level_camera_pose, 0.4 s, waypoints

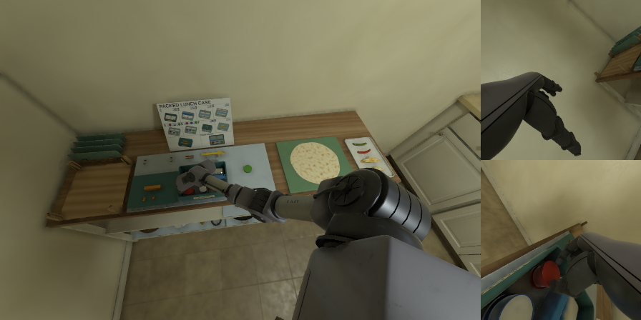R -281 864 339, -20 96 20, -89 -9 -45, 18, tips 15 23 124, 22 67 125, 5 43 75, -11 40 66, -27 38 60. L -310 656 -175, -60 80 -3, 77 56 -32, 96, tips 15 12 123, 26 -105 124, 5 -106 125, -16 -106 122, -40 -102 103. Base. Camera 953, 0 86 51, 100 0 0
R430716335480596520411491455018t500500500i500500500m500500500r500500500l500500500 L423664206440580497577556468096t500500500i500500500m500500500r500500500l500500500 B500500500

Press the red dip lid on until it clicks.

R430718335480596520411491455000t500508499i499492498m500500497r500500497l500500497
